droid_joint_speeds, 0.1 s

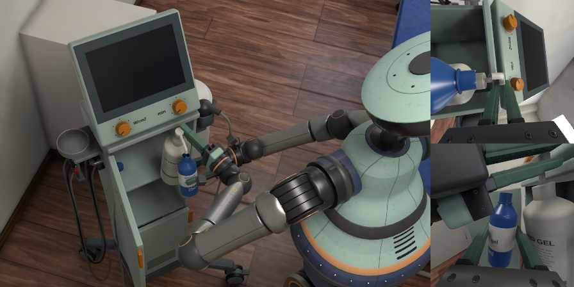R joints 51 -18 -105 30 27 39 -132, 420 300 940, 9 100 -2, 97 -10 -21, 53. L joints 19 49 -63 114 -65 -77 16, 494 268 1054, 95 26 18, -19 -1 98, 11. Torso joints 447. Camera -436 805 2414, 49 -35 -80, -51 -86 5

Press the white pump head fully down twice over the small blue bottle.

[-0.01, 0.04, 0.03, 0.09, 0.00, -0.04, -0.05, 0.40, 0.02, 0.03, 0.05, 0.16, 0.08, -0.02, -0.15, 1.00, 0.001]
